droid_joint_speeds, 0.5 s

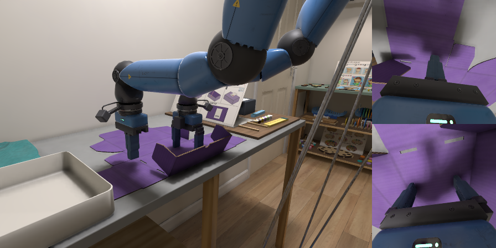R joints -35 20 59 0 -79 -54, 457 51 15, 0 0 -100, -100 1 0, 94. L joints 4 9 79 0 -88 -94, 488 241 40, -1 0 -100, 100 -2 -1, 0. Torso joints 820. Base. Camera -54 569 311, 68 -68 -28, -71 -71 0

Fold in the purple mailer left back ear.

[0.00, 0.00, 0.01, 0.00, 0.00, 0.00, 0.00, 0.21, 0.54, -0.91, 0.00, 0.38, -0.21, 1.00, 0.000, 0.000, 0.000, 0.000]
